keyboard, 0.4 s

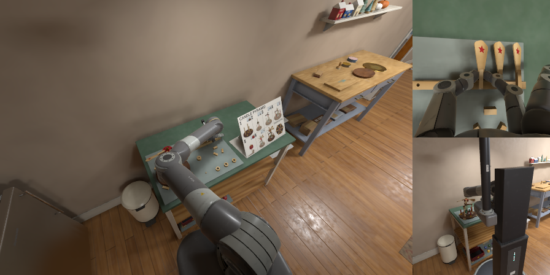R -1 902 825, -17 88 44, 88 -7 48, 6, tips 0 -16 176, 30 125 157, 0 13 178, -30 125 157. Base. Camera 953, 0 73 68, 100 0 0

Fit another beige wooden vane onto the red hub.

> a16 r42 s14 i1 q2 x6 thumb 0 7 -3 index 0 -12 9 middle 0 -11 -5 ring 0 -12 9
